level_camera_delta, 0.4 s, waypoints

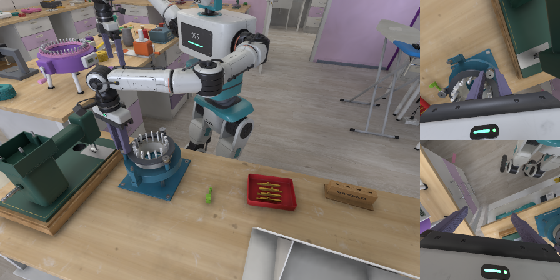R -447 382 1062, 0 100 0, 66 0 -75, 128. L -301 524 582, 0 100 0, -84 0 54, 31. Base. Camera 685, 1 64 77, 100 -2 0

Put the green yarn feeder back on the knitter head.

L505458498500499500503 B500500500
